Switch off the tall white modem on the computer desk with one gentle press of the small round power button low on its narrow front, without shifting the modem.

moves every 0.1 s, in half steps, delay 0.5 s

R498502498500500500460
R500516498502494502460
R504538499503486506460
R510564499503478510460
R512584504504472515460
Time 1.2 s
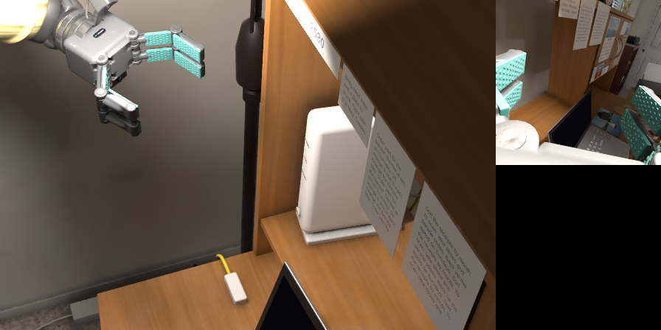C547 R476669441579506439439511421112e384606380

R513594506504468517460
R513594506506466517460
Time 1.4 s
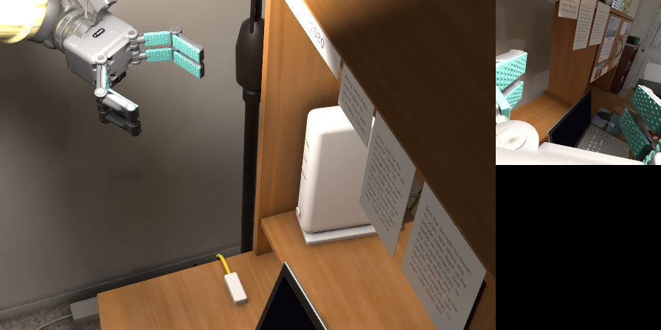C547 R476669442580507440439511421104e384606380

R515594506506464517460
R515594508506464517464
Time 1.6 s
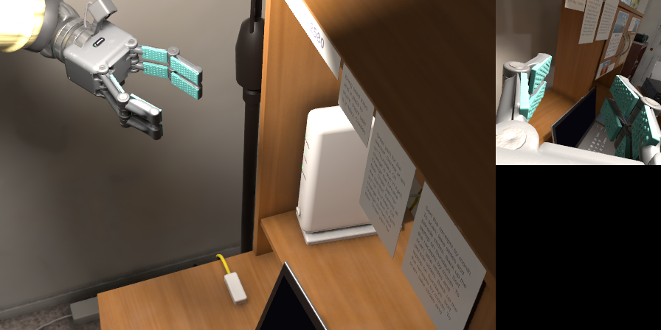C547 R477674442583510445444510418072e385607378

R517594510506466517500e553544463
R517594510506466519500e553546463
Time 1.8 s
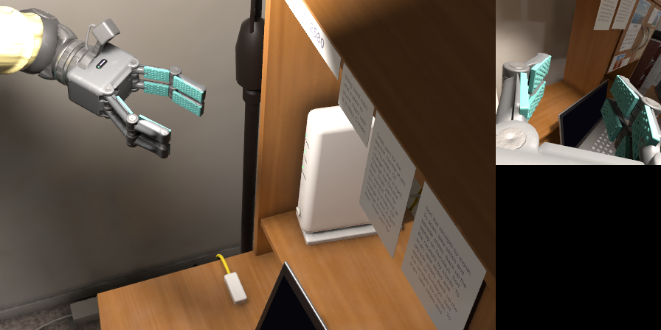C547 R478684443588515455453508412069e389609374

R518592513506466519500
R520592513506464517500
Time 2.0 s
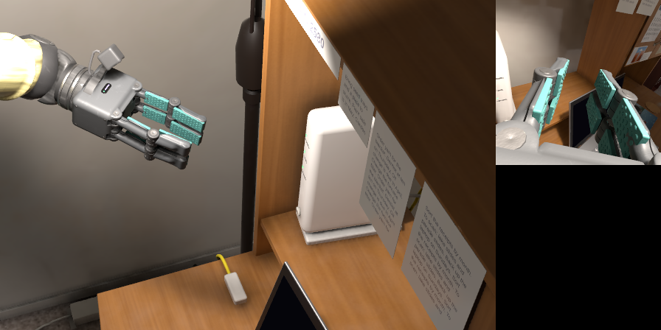C547 R480694444592521466464507407022e394612369

R524592513506464517500
R526590516506464517500e556568459
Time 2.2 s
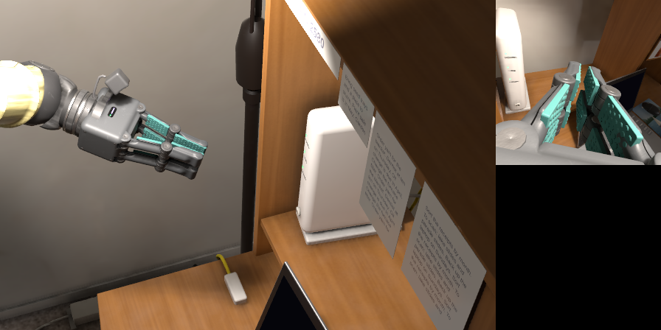C547 R482704445594527479476507403000e400616363

R530588518506464517500e553570463
R534586521506464517500
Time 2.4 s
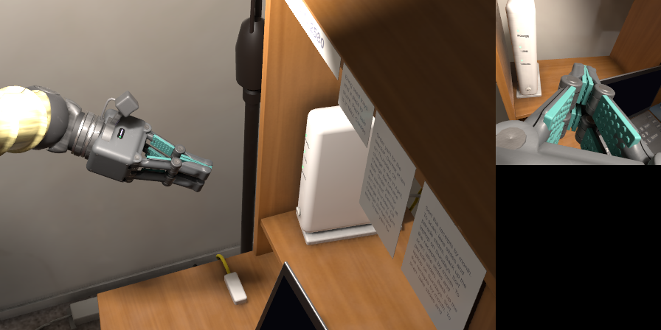C547 R484714447594534491488507401000e405621358

R537584523506466517500
R541580526506466517500
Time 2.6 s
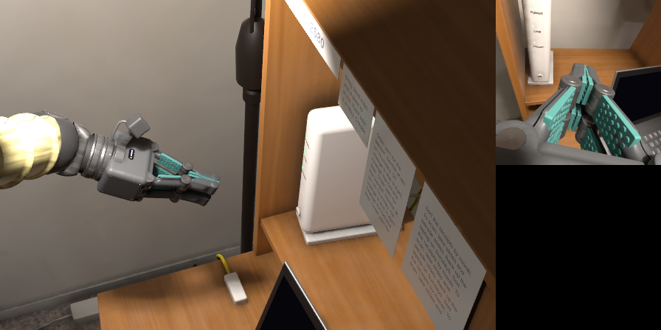C547 R486724448592539503500508400000e411627352

R546570532506466517500
R550562533504466517500
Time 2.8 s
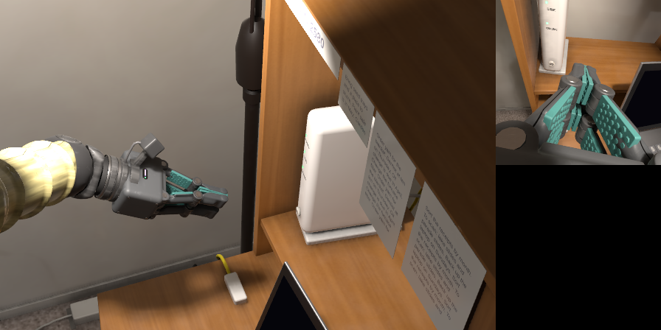C547 R489733450588545516512511401000e416634347

R546546530504470513500e527532522
R537530523505478511500e520518529
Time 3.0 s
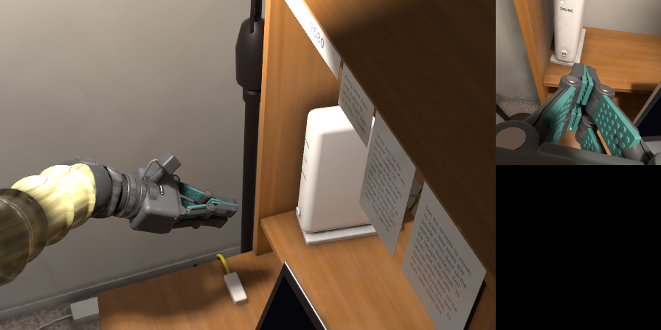C547 R493743453582550527524513404000e422642341

R528514516503486506500e514508528
R521504507e510502528
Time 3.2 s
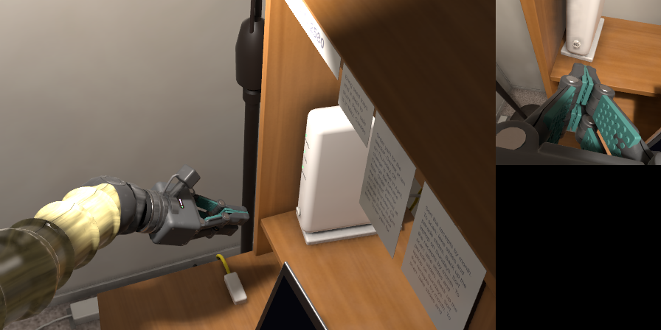C547 R499753457573555540537518409000e429654337

R514502500
hold
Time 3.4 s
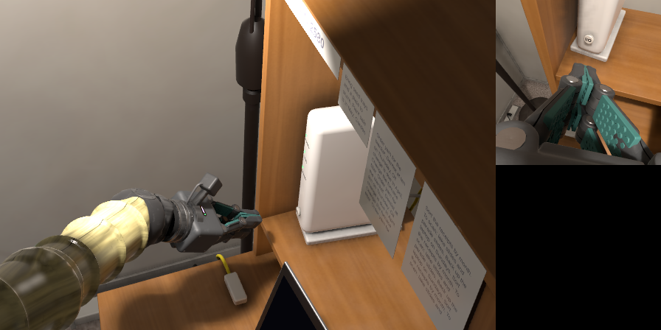C547 R503757460567558547544520412000e430656337

hold
hold
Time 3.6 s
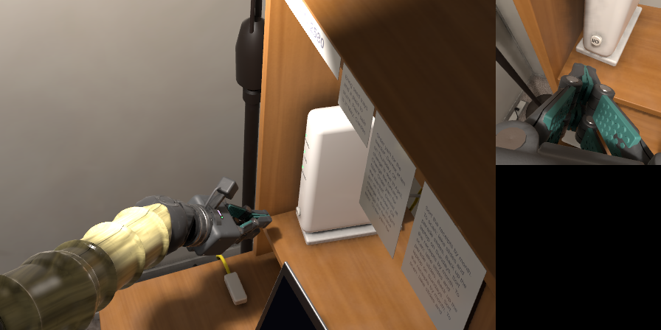C547 R507760463561559552549523416000e432658339

hold
hold
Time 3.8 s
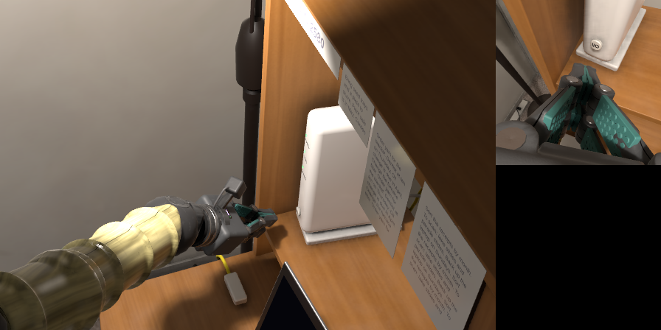C547 R509760464560560553550523417000e433659340

hold
R499502496
hold
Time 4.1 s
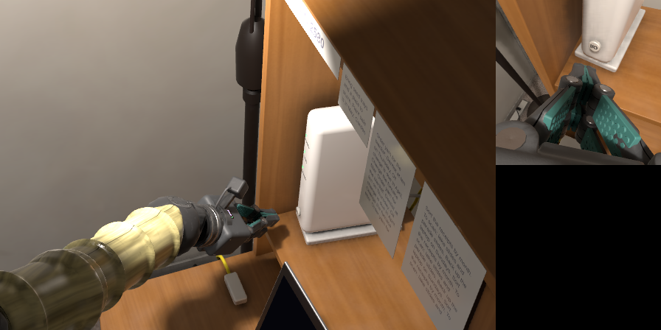C547 R509760464560559553550523417000e433659340

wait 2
R509502507
R518504515
R522506519
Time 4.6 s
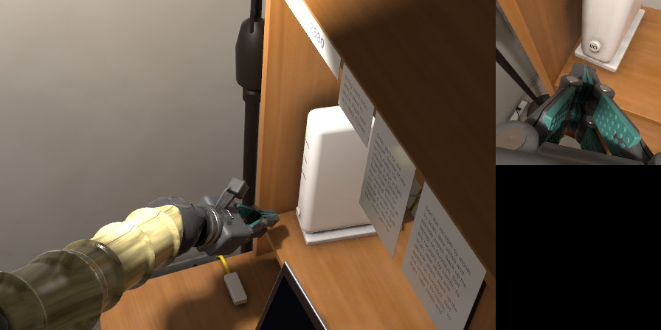C547 R509760463561559553550523417000e433659340

R518506519
R515504512
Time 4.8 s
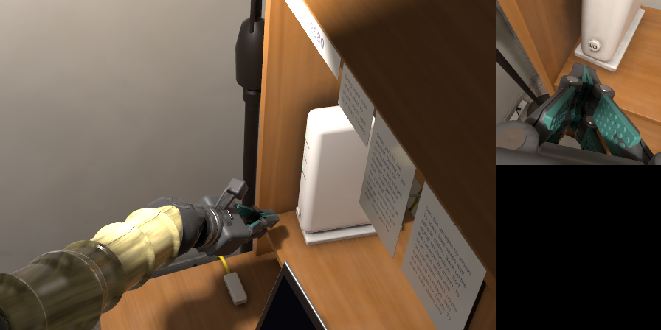C547 R509760463561559553550523417000e433659340

R511502506
R512502502
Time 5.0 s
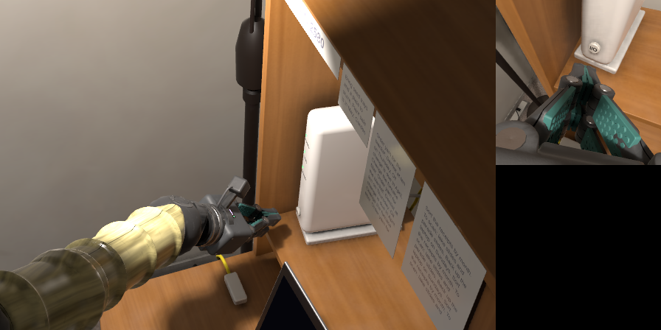C547 R511760464561559553550523417000e433659340

R508502501
R506500499
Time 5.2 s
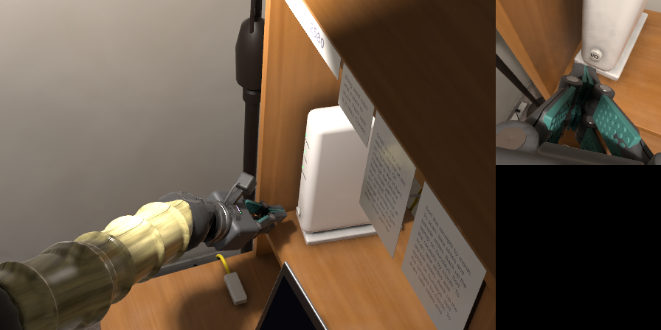C547 R513761467560560553550523417000e434660343

R504500499
hold
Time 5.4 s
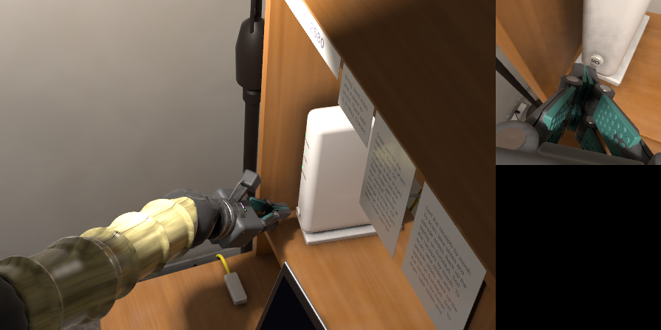C547 R514761468560559553550523417000e435660345

R502502498
hold
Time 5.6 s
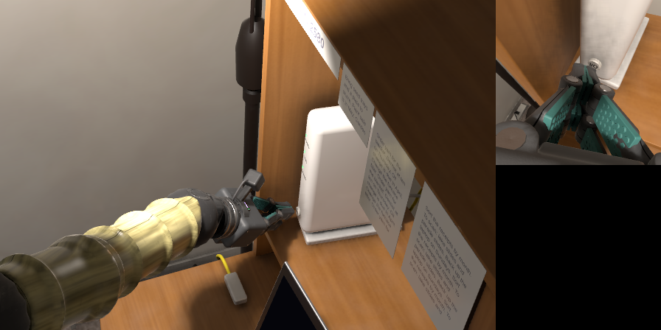C547 R516761468560559553550523417000e436660346

hold
hold
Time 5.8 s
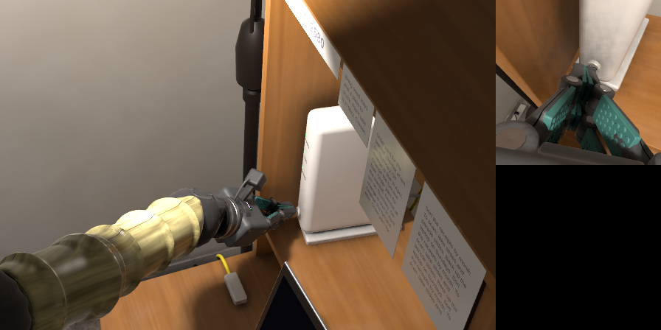C547 R516761469560559553550523417000e436660347

R502500498
hold
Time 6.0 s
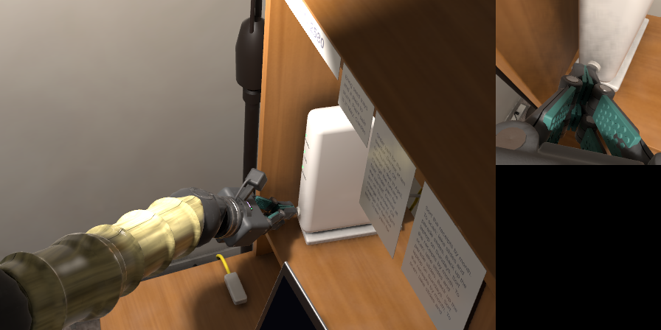C547 R516761469560559553550523417000e436660347

hold
R500502498
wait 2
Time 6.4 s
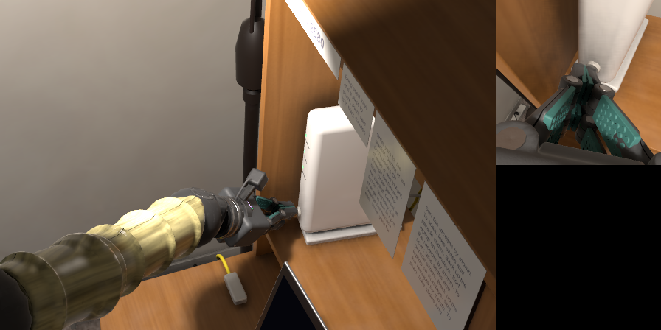C547 R517761469560559553550523417000e436660347

R498502498
R490502497
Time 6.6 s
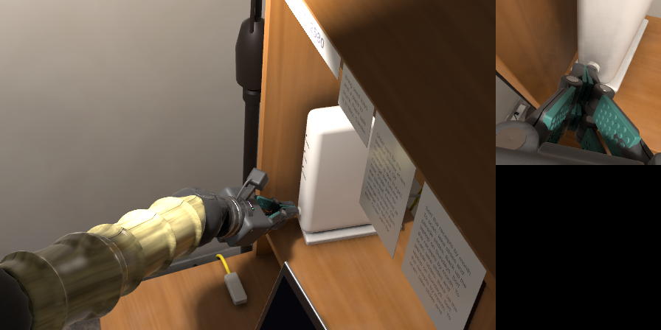C547 R517761469560559553550523417000e436660347

R473500490
R455494486
R438482478e482476483
R430472468e471464478
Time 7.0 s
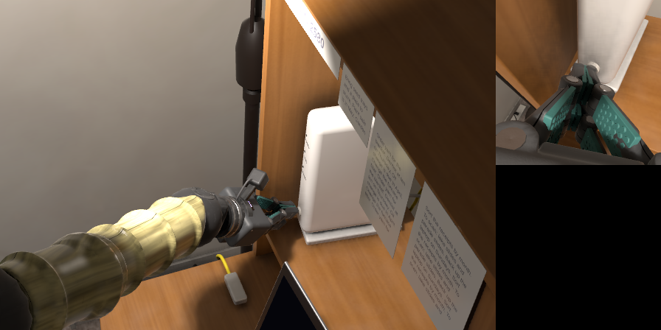C547 R517761469561559553550523417000e436660347

R432464465
R443458462
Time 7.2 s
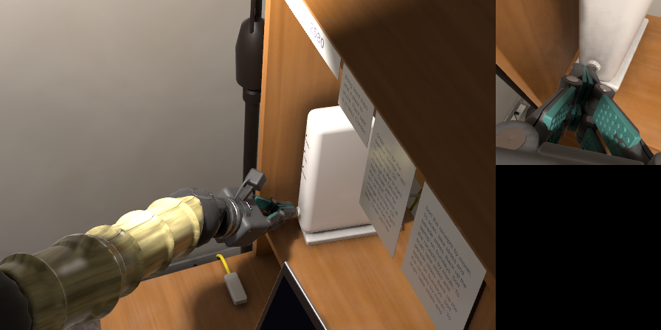C547 R515761468561559553550523417000e435660345

R458462470
R471472478
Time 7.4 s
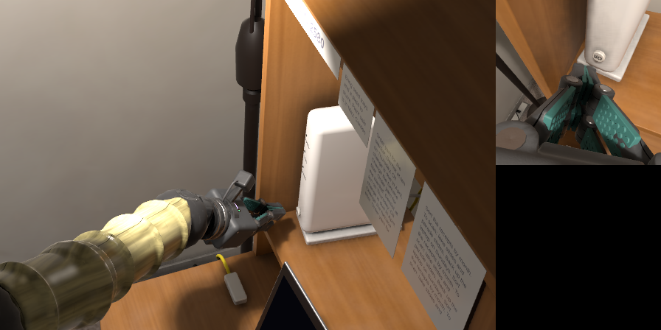C547 R510760467561559553550523417000e435660343

R485486488
hold
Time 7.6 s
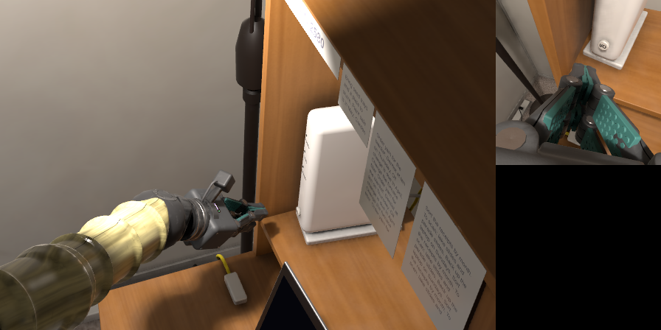C547 R502756463561559553550523417000e431657339

hold
hold
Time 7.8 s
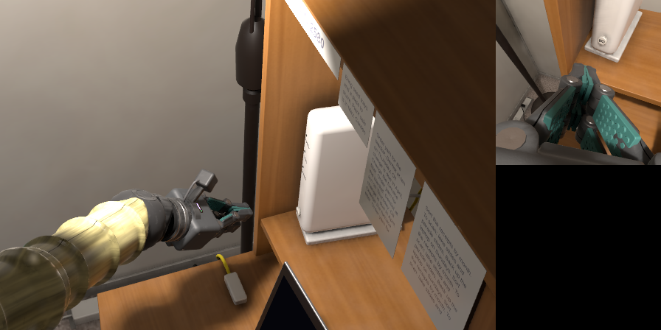C547 R496751459561559553550523417000e424650333

hold
R498500498500500500540
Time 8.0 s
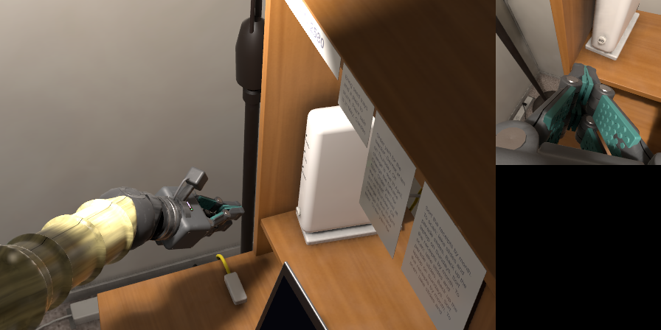C547 R494749458561559553550523417000e423649332

R500500498500500500540
R500502498500500500540
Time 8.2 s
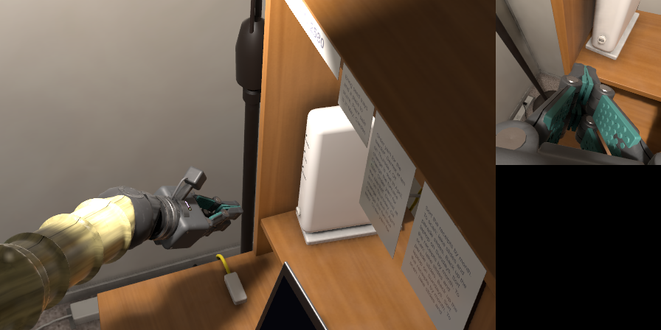C547 R494749458561559553550523417000e422648332

R500502498500500500540
R498502498500500500540
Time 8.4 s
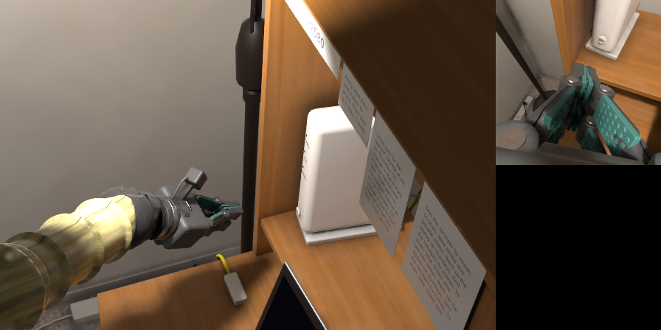C547 R494749458561559553550523417000e422648332

R498500498500500500540
R500500498500500500533
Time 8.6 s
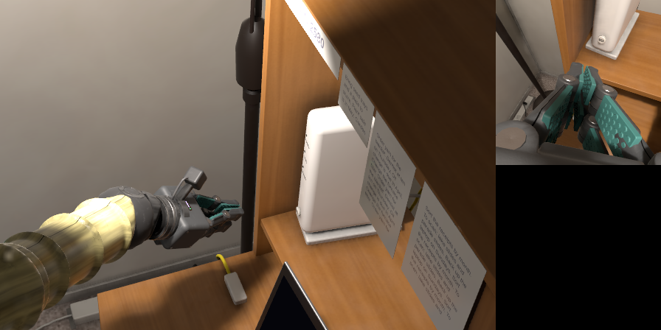C547 R494749458561559553550523417012e422648332

hold
hold
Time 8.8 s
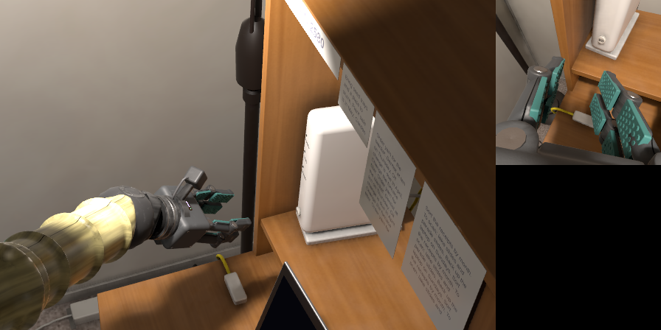C547 R494749458560559553550523417055e422648332

hold
hold
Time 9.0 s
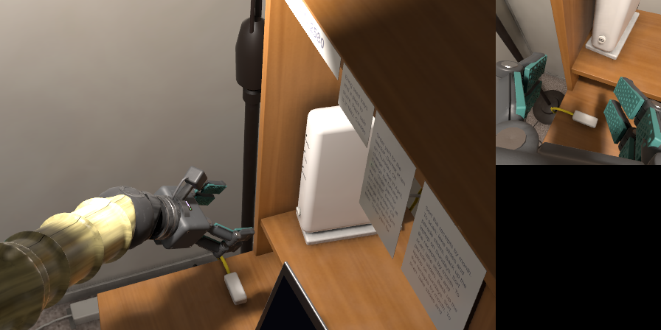C547 R494749458560560553550523417095e422648332

hold
hold
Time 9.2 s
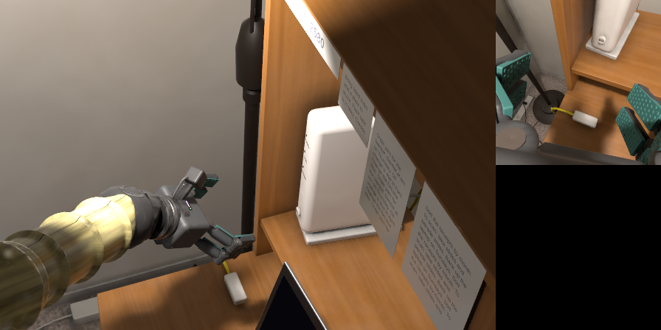C547 R494749458560560553550523417112e422647332

hold
hold
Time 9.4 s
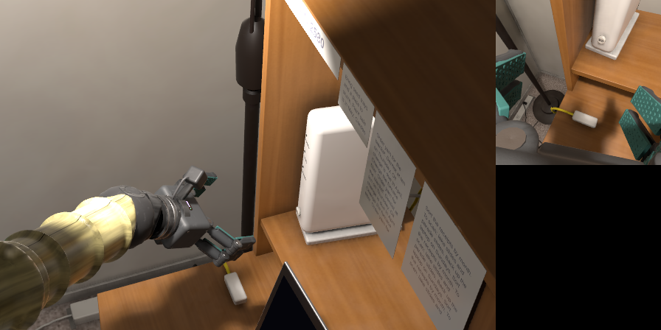C547 R494749458560560553550523417112e422647332

hold
hold
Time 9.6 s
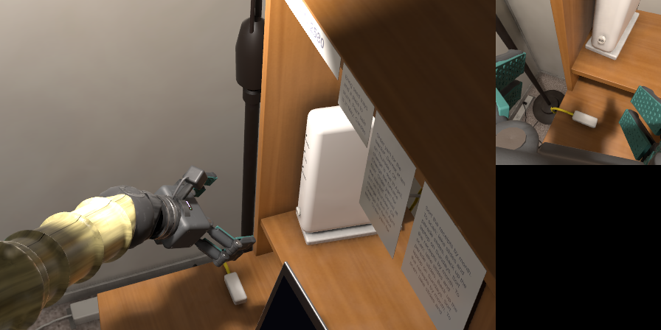C547 R494749458560560553550523417112e422647332

hold
hold
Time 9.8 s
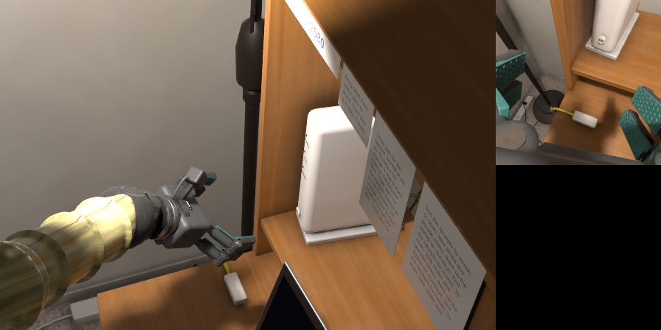C547 R494749458560560553550523417112e422647332

hold
hold
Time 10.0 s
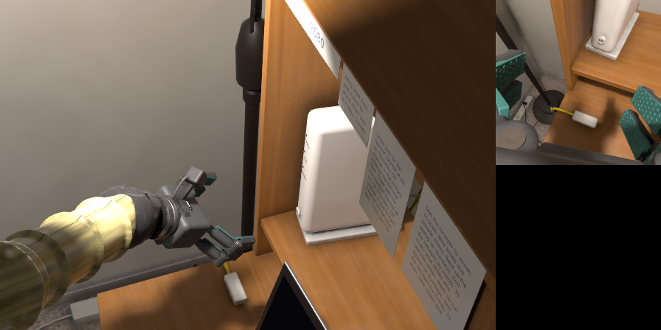C547 R494749458560560553550523417112e422647332

done
